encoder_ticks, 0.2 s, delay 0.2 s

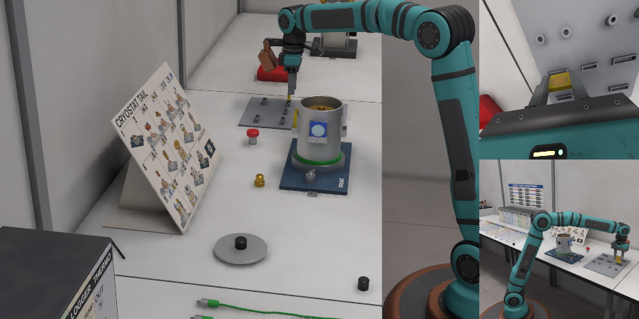R joints 62 17 86 0 77 -42, 419 -679 59, 0 0 -100, 35 94 0, 39. Camera 953 1374 827, -16 -89 -44, -99 17 1
2755,2245,3026,2048,2920,1573,39

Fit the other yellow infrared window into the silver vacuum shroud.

2730,2145,3115,2048,2930,1598,29
